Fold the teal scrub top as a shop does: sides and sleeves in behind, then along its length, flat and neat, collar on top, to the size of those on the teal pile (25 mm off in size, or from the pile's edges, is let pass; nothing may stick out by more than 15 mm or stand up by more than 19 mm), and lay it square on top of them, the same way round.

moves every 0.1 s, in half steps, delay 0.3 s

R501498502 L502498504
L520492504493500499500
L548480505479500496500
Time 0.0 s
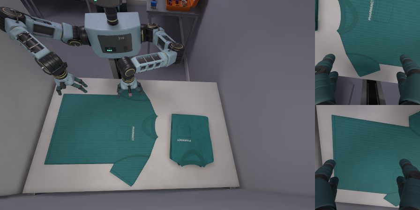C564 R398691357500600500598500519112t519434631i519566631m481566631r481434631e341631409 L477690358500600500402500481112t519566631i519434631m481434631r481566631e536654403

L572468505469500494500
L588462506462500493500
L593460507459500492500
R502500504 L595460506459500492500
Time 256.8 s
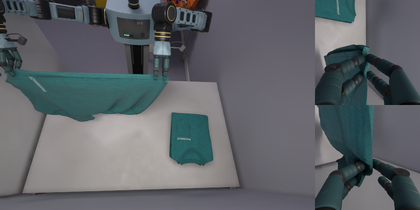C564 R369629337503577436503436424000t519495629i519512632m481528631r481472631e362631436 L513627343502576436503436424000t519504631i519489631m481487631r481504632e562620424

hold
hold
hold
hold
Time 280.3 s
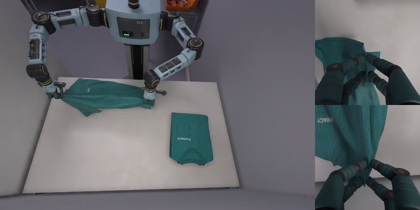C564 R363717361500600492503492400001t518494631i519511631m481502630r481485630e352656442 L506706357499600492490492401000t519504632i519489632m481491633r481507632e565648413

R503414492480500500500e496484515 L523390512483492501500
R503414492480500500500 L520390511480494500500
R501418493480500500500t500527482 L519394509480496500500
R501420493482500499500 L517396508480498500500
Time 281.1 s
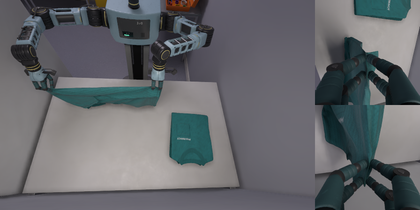C564 R363690357502596473504473404001t519494630i519511631m481502630r481486629e351652447 L513671360500597476500476403000t519504632i519489632m481491632r481507632e571634421

R503438497485500500500 L509418505484498498500
R501442497487500499500 L506424504485498500500
R501448497488502499500 L506430504487498499500
R501454497489502500500 L504440505487498501500
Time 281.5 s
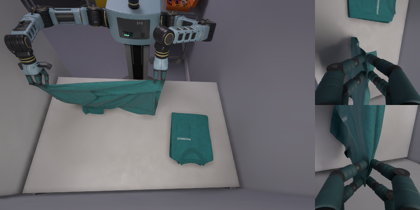C564 R364679356502594465504465407001t519494630i519511631m481503631r481486629e351651448 L515656360501594466502466406000t519504632i519489632m481491632r481507632e571629424

R502468499 L504458505
R503482501496500500500
L503490503
hold
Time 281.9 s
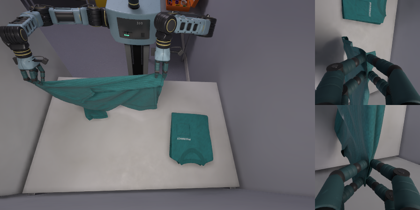C564 R364671355502591459503459409001t519494630i519511631m481503631r481486629e351650448 L515645360501591459503459409000t519504632i519489632m481491632r481507632e570626425

hold
hold
hold
R502492504e500490500 L504494505e499490503
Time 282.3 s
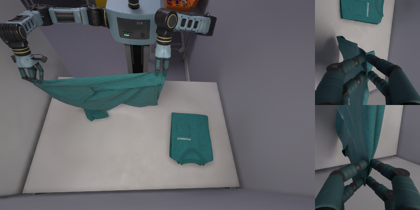C564 R364670354502591458503458409001t519494630i519511631m481503631r481486629e351650448 L515643360501591458503458409000t519504632i519489632m481491632r481507632e570626426

R502478504e500476500 L503480503e499476503
R502460504e502460499 L503462503e498460501
R502444504e502448495 L503444503e497450499
R502432504e502442495 L503434503e495442498
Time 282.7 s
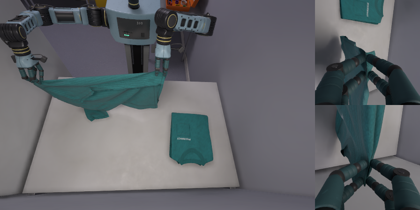C564 R364669355502591458503458409001t519494630i519511631m481503631r481486629e351648448 L515643360501591458503458409000t519504632i519489632m481491632r481507632e570624426

R501432502e502440495 L503434503e495442498
R503440501e502442495 L503440503e497444499
R503446501e501446497 L502444504e499446498
R502444504e501444497 L504444505e499444498
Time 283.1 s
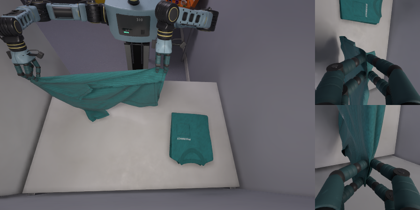C564 R364660355502591458503458409001t519494630i519511631m481503631r481486629e351640448 L515634360501591458503458409000t519504632i519489632m481491632r481507632e570615426

R502446504e500444500 L504446505e502446499
R502456504e499448503 L504458505e504452498
R502472504 L503474503
L503488503
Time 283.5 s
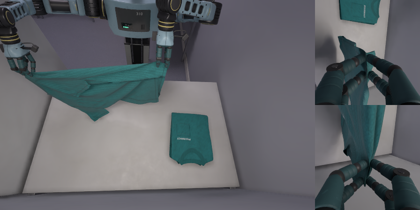C564 R364651354502591458503458409001t519494630i519511631m481503631r481486629e351631448 L515625360501591458503458409000t519504632i519489632m481491632r481507632e570606426

hold
hold
hold
hold
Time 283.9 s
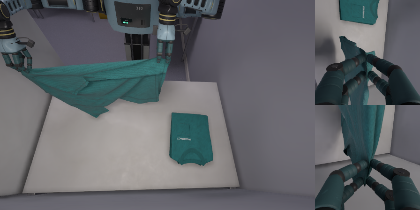C564 R364647355502591458503458409001t519494630i519511631m481503631r481486629e351627448 L515621360501591458503458409000t519504632i519489632m481491632r481507632e570603426

hold
hold
R503488497496500500500 L503488497496500500500
R502476490491500500500 L504476489491500500500
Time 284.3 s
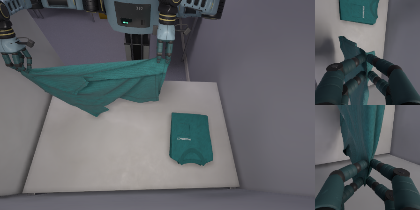C564 R363647355502591458503458409001t519494630i519511631m481503631r481486629e351627448 L515621360501591458503458409000t519504632i519489632m481491632r481507632e570603426

R503464483487500501500 L505464482487500499500
R504456479483500501500 L506456480482500499500
R504450474480500500500 L507450477480500500500
R503446472478502501500r500535477 L506446475478500499500
R503444472478502501500 L507444473478498499500
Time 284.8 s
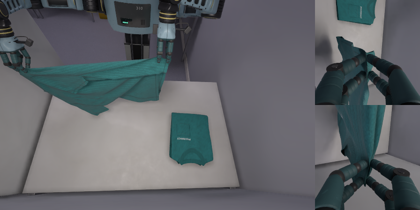C564 R364644352502589454504454411001t519494630i519511631m481503631r481486629e351626447 L515617358501589454503454411000t519504632i519489632m481491632r481507632e569601426

R503442472478500501500 L507442471478498499500
R503444472478500501500 L505444472478500499500
R504448474478500501500i500459469 L506446473480500500500
R503454477480500500500 L505452478480500500500
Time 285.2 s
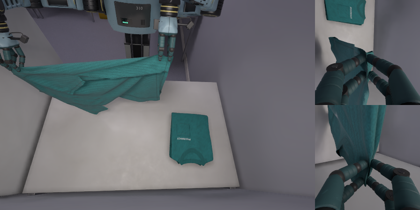C564 R364635347502583444503444417001t519494630i519511631m481503631r481486629e352624445 L516609353502583444503444417000t519504632i519489632m481491632r481507632e567599427

R503460481485500500500 L505460482484500498500
R502472490489500500500 L506472489
L505486496494500501500
hold
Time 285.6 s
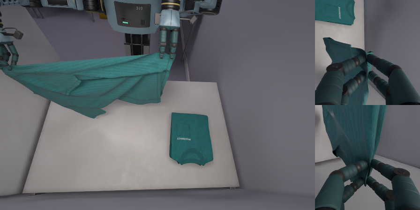C564 R364627342502576436503436424001t519494630i519511631m481503631r481486629e353623444 L516600348502577436503436423000t519504632i519489632m481491632r481507632e565597427

hold
hold
hold
Li500543467
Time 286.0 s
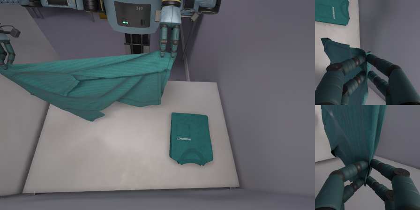C564 R364625341502574433504433426001t519494630i519512632m481503631r481486629e353622444 L516598347503574433502433426000t519504632i519489632m481491632r481507632e565597427

hold
hold
hold
hold
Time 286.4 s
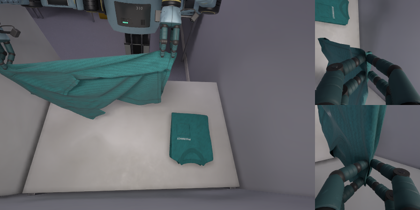C564 R364625341502574433504433426001t519494630i519512632m481503631r481486629e353622444 L516598347502574433502433426000t519504632i519489632m481491632r481507632e565597427

hold
hold
hold
hold
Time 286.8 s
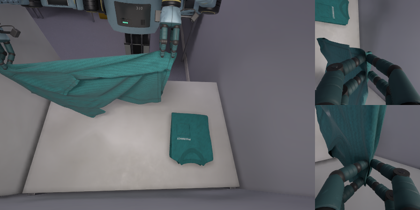C564 R364625341502574433504433426001t519494630i519512632m481503631r481486629e353622444 L516598347502574433502433426000t519504632i519489632m481491632r481507632e565597427

hold
hold
hold
hold
